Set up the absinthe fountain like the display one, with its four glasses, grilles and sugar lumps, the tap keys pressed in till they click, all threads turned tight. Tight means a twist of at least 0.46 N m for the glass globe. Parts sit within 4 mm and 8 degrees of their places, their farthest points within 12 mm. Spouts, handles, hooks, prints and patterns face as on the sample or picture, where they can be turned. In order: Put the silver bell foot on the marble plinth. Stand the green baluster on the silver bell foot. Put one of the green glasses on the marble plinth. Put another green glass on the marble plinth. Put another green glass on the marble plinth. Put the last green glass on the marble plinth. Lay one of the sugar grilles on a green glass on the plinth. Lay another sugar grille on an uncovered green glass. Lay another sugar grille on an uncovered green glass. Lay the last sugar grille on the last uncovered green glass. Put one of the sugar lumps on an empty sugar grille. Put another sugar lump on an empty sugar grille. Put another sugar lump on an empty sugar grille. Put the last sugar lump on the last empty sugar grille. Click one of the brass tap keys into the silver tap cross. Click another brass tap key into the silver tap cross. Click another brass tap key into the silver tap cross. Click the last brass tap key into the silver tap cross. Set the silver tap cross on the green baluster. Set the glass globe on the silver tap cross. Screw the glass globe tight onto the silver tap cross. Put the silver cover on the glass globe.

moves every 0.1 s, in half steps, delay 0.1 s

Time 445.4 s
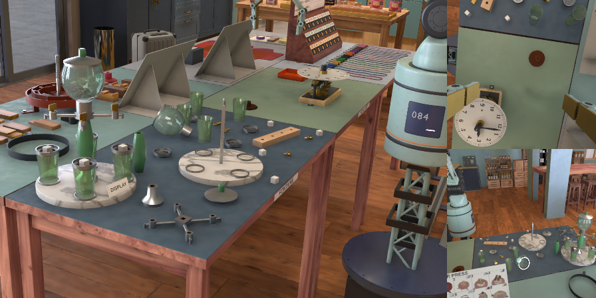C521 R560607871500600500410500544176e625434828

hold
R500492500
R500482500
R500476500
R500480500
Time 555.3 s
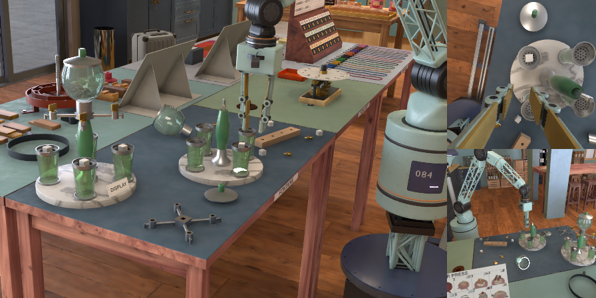C521 R531645689499600499408499539040e615490731

R535502593502536498500
R531510593502534498504
R527524590502534498500
R522542580504534496500
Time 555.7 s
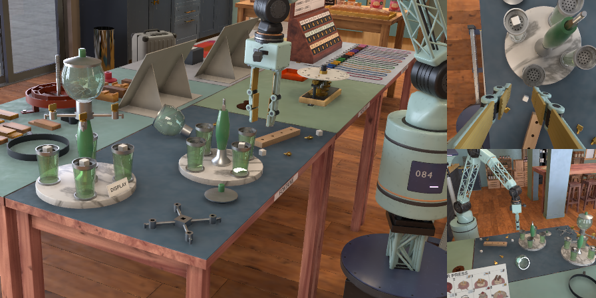C521 R539647711499600498423500564050e620483745

R517564564504534496500
R509580545504530498500
R506574525504520500500
R503558510502510500500
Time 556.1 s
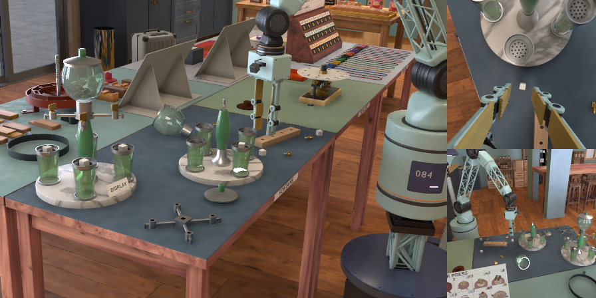C521 R541660720500600499438501578050e615485747

R500536502502504500500
R500520500
R500506500
hold
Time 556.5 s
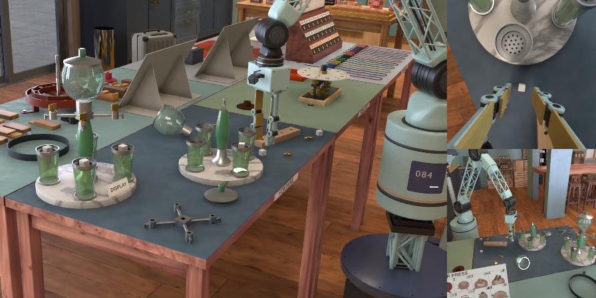C521 R542667721500600500440500580050e610489745

R500500500
hold
hold
hold
R500518500500498500500
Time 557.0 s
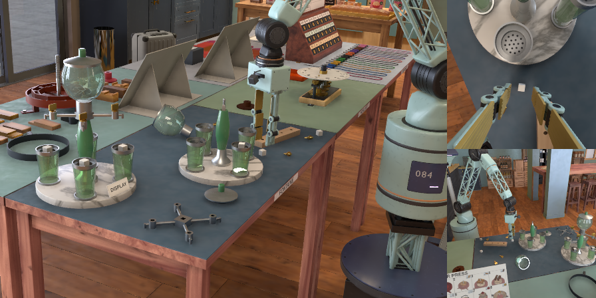C521 R541667721500600500440500580050e610489745

R498536498
R498542498500498500500
R500532500
R500518502
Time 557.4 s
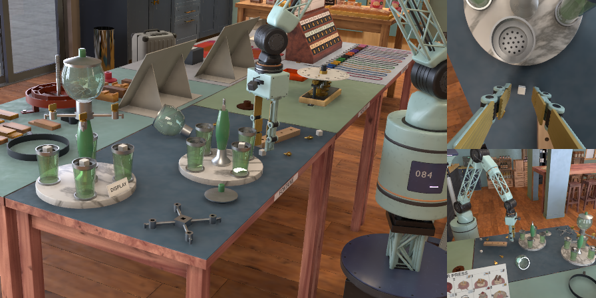C521 R541674721500600500439500579050e605493743

hold
R500500500
hold
R500500500500500500466
hold
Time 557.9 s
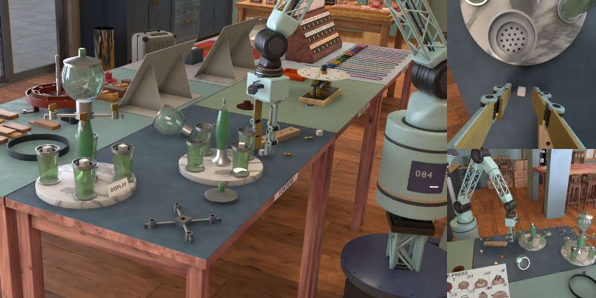C521 R541675721500600500439500579050e604493743

hold
hold
hold
hold
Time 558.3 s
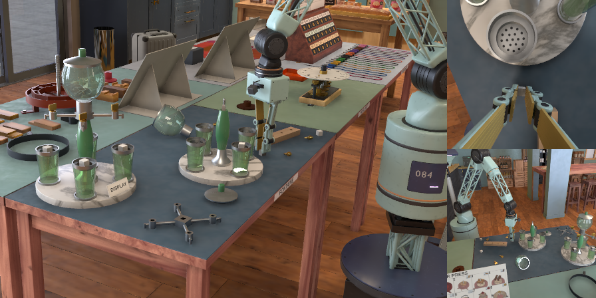C521 R541675721500600500439500579017e604493743

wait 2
R500478500
R496452500500502500500
R480424504500508500500
R457414509500516500500
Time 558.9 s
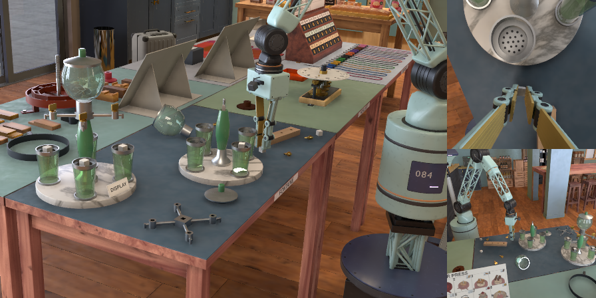C521 R541670721500600500439500579017e607491744

R435416509500526498500
R421424506500530498500
R408438499500532498500
R404444493500534500500
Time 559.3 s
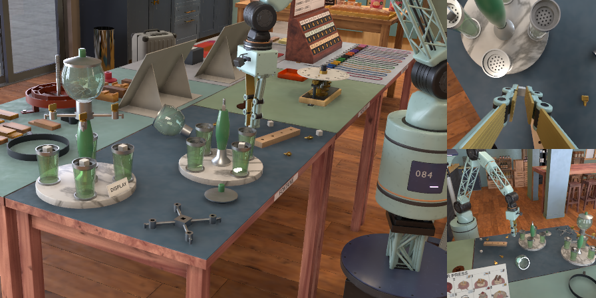C521 R529653722500600500453500588017e611487748

R399454480502534502500
R400458468502534502500
R404466450500532502500
R411474437500532502500
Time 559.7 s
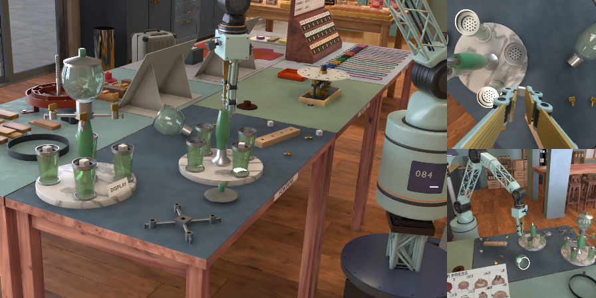C521 R509642719501600500476500597017e603493747

R422482420500532504500
R435490409500534504500
R452498398500532504500
R462506391500528504500
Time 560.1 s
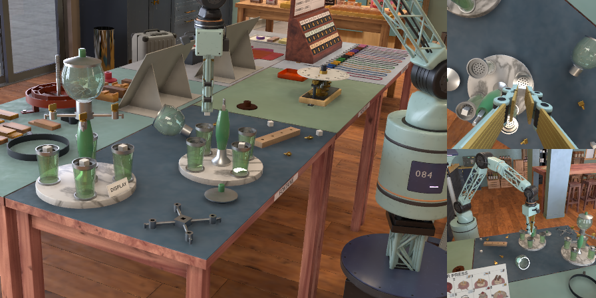C521 R492637704502600500500500600017e592504739

R477514388498520504500
R488520393498512504500
R498526416
R502528442
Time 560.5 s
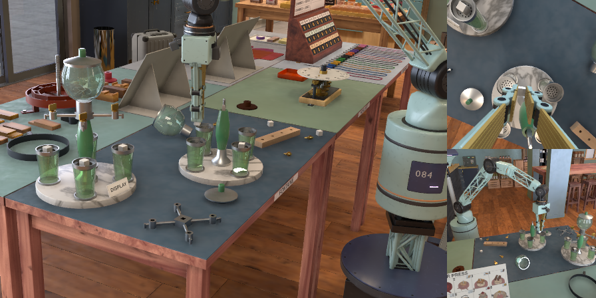C521 R487640679501600501516499599017e587515723

R500524472
R501514488496500502500
hold
hold
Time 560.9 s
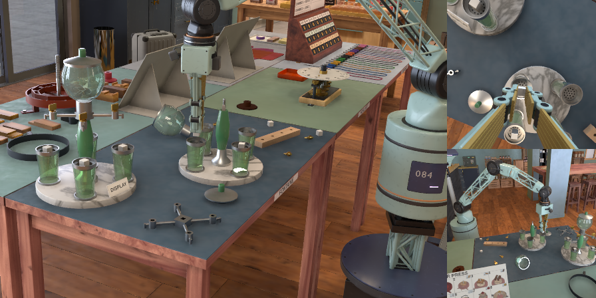C521 R487644673500600501516499599017e586517721

hold
R498512500498500500500
R498522498
R500526498
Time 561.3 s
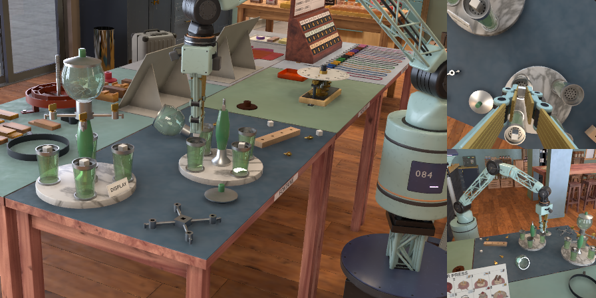C521 R487645673500600499516501599017e585517721

R502522500
R500518500
R500516500
R500508500
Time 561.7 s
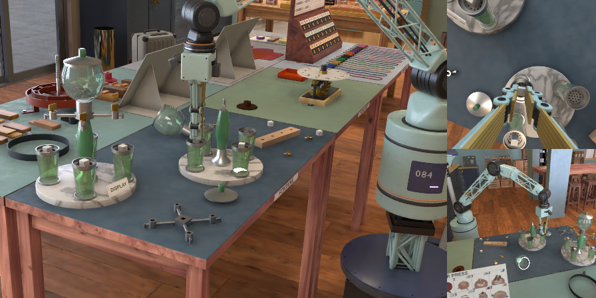C521 R487649673500600499516501599017e585518721

hold
R500500500
hold
R500500500500500500507
hold
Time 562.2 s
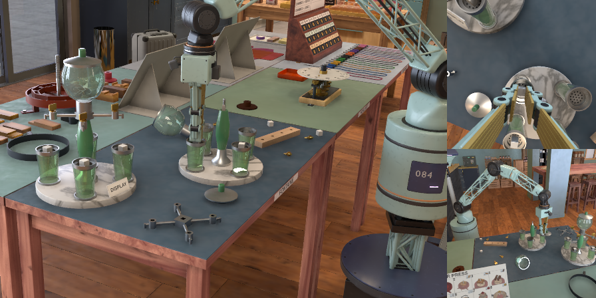C521 R487650673500600499516501599017e584519721

hold
hold
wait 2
R501484510
R502468524
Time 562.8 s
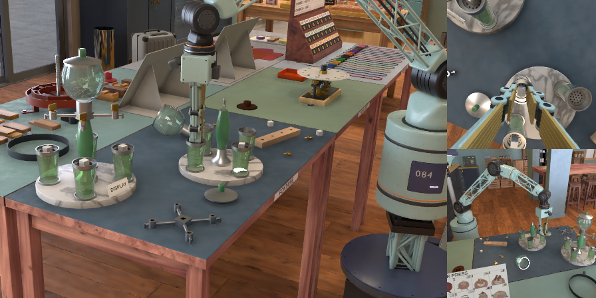C521 R487650673500600499516501599025e585518721

R509466559
R515482589500496500503
R520492608500494500500
R524498608500490500506
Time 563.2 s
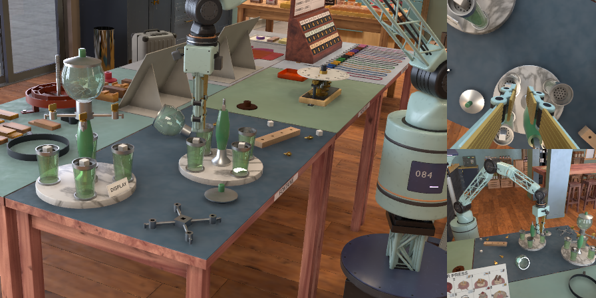C521 R489645684500600499515501599025e588512728

R530502607502488498500
R534504607502486498504
R534504605502484498500
R538504605502484498503
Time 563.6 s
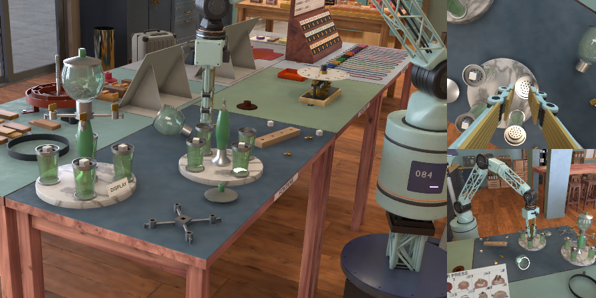C521 R495645707499600498507502600034e593503741

R540506603504486498500
R544508604504486498503
R546508600504484498500
R550508600502484498503
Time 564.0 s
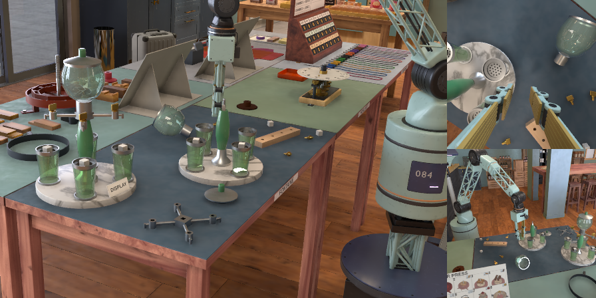C521 R503647729499600498495502600040e599495753

R553508598502486498500
R555508598504486498504
R557510593504486498500
R559510591504486498503
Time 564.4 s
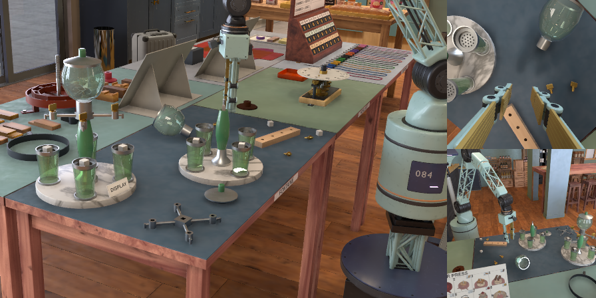C521 R516649753499600498483502598047e607487766

R561512591504486496500
R563514589504484496500
R565516587502484498500
R570518586502486498500
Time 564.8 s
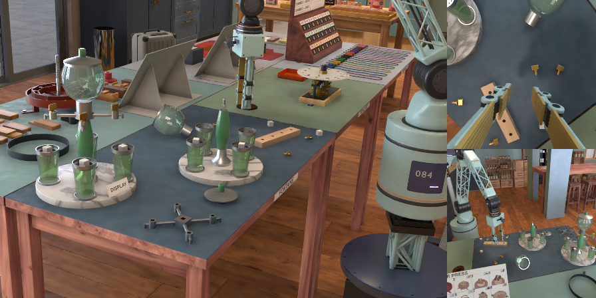C521 R527651769499600498473501596049e612484773

R572520584504486498500
R570528578504486496500
R571536574504490496500
R567544565504494496500
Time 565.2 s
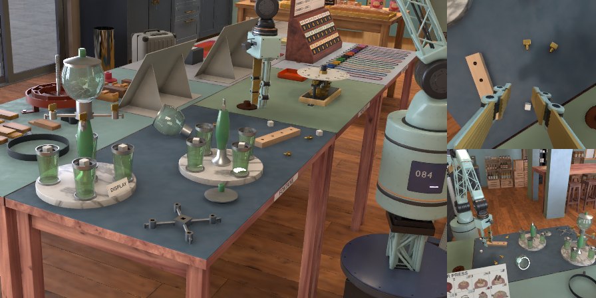C521 R544657789499600498462502592049e619480784

R553548546
R532546527
R513534511502500498500
R504518504
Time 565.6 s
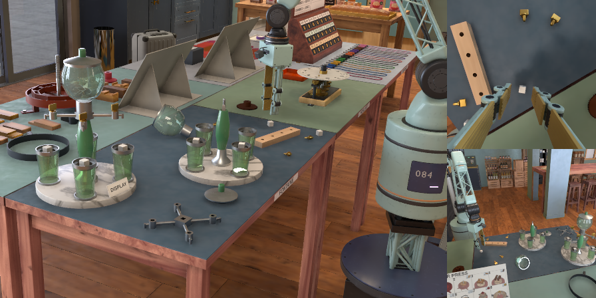C521 R553666797499600498460501592049e617482788

hold
hold
hold
hold
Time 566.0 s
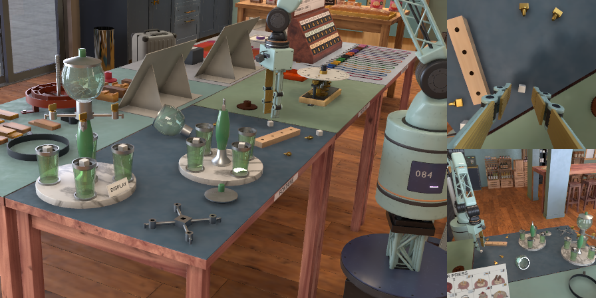C521 R554668798500600499460501592049e615483789

R500518500502502500500
R500534502502504500500
R500538502502504498500
R502530500
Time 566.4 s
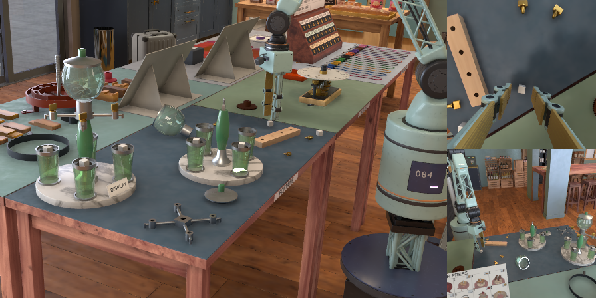C521 R553671798500600500462500592049e612485789

R500518498
R500506500
hold
hold
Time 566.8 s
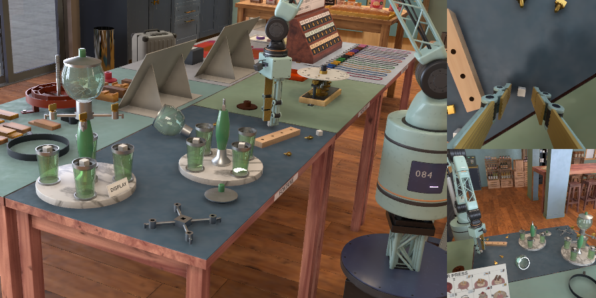C521 R554675798501600500462500593049e608487789

R500500500500500500466
hold
hold
hold
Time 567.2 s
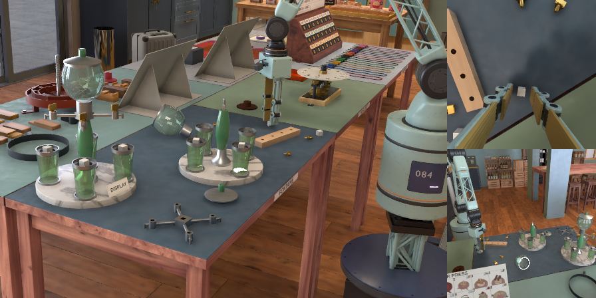C521 R554675798501600500462500593036e609487789

hold
hold
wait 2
R496480494
R489462483
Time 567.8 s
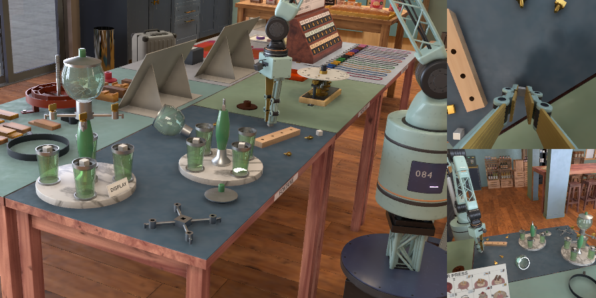C521 R554675798501600500462500593017e609487789

R471452456
R453456430500502500500
R444460415500506500500
R441462411500510500500
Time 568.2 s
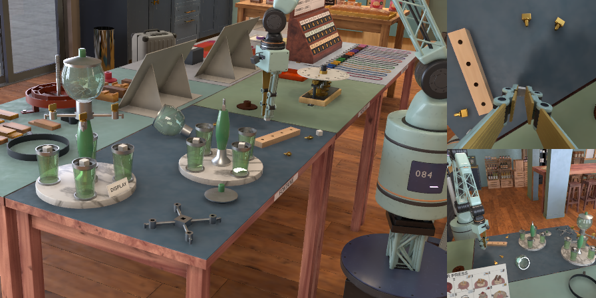C521 R548667790500600501463500593017e613484783

R439466409498516500500
R439468409498520502500
R439468411496520502500
R439470409496520502500
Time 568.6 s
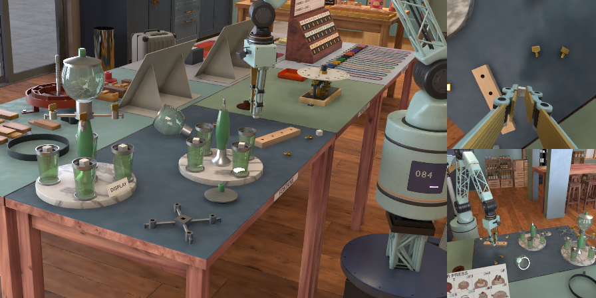C521 R536659771501600502473498596017e612484772

R437470409496520502500
R439472407498520502500
R439472409498520502500
R439474409496520502500
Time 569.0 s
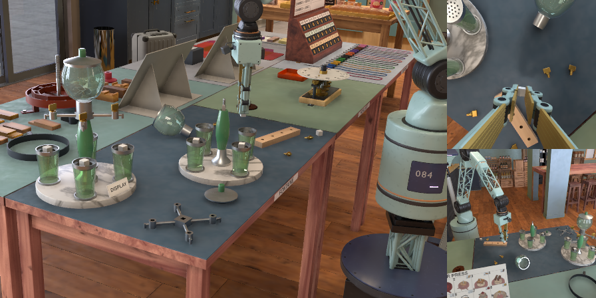C521 R523652752501600502487498599017e608487762

R437474409496520502500
R437476409496520502500
R437480407498520502500
R437480409498520502500
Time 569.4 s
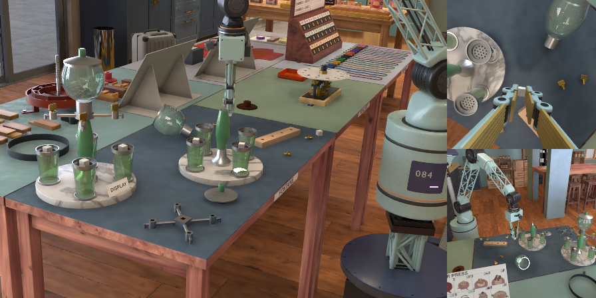C521 R509646730502600502504498600017e600494750

R435484409498518504500
R439490413496514504500
R451502428
R464512451498502502500
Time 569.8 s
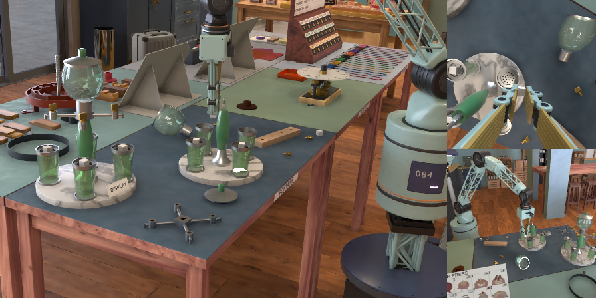C521 R497642714502600502515498599017e594501743

R480512474
R491510489
R500504500
hold
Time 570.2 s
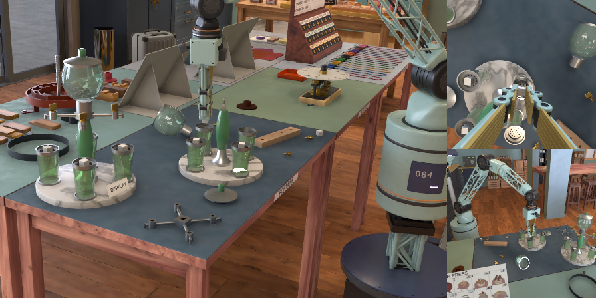C521 R492644707502600502516498599017e590506739

R500500502498500502500
R500500500
hold
hold
